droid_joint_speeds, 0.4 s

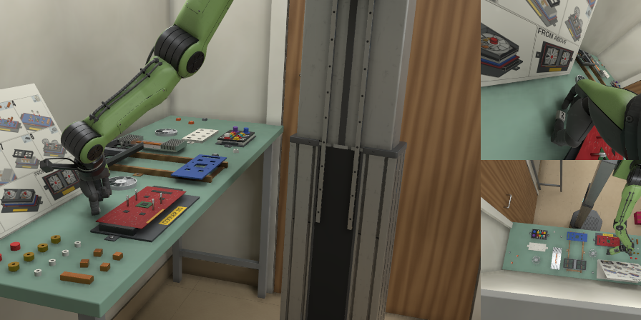R joints 9 25 43 -84 124, 265 -468 -1, -11 11 -99, -74 -67 1, 14, tips 17 26 107, 17 68 108, 6 44 74, -10 40 66. Torso joints 923. Base. Camera 1074 340 454, -85 -45 -28, -48 88 3

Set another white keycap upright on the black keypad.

[0.00, 0.00, 0.01, -0.01, 0.00, 0.93, 0.000, 0.012, 0.000, 0.004, -0.016, -0.001, 0.000, 0.000, 0.000, 0.000, 0.000, 0.000, 0.000, 0.000, 0.000, 0.000]
